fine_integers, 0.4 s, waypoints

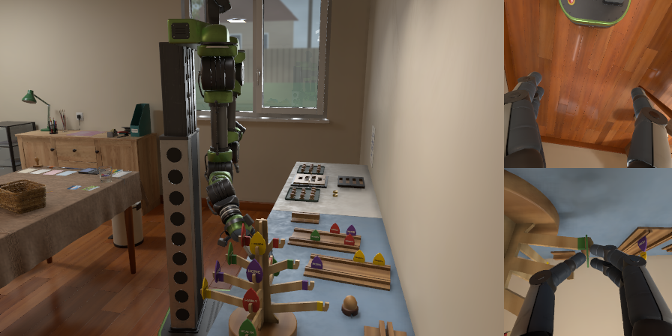R 262 -641 898, 66 -16 -73, 17 98 -5, 6, tips 0 -12 144, 12 11 145, -12 10 146. L 16 422 887, 0 0 -100, -100 0 0, 126, tips 0 75 145, 12 -74 147, -12 -74 147. Base. Camera 273 -1616 1404, -5 97 -24, 100 5 0
26210,-64057,89845,1847,23898,-1456,560,0,-1190,14403,1152,1135,14540,-1151,1025,14556,1644,42193,88699,22205,-22204,-16,12610,0,7519,14543,1152,-7409,14653,-1151,-7409,14653,0,0,0

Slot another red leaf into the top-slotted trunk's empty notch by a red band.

36627,-53219,91281,2199,23943,-1137,1271,0,-1583,14541,1152,1393,14634,-1151,1452,14647,1634,42203,88682,22210,-22208,-18,12610,0,7519,14542,1152,-7410,14652,-1152,-7410,14652,-3,3,1
